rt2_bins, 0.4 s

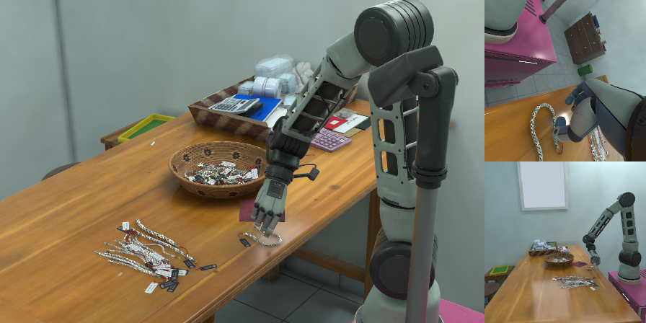R 576 -27 33, 26 15 -95, -51 86 0, 16, tips 14 20 90, 14 59 91, 5 37 62, -8 34 55, -18 32 50. Camera -328 1245 951, 55 -72 -43, -80 -60 -1

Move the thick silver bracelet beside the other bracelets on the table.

0 127 130 124 128 128 128 206 128 128 128 128 128 128 128 128 128 128 128 128 128 128 128
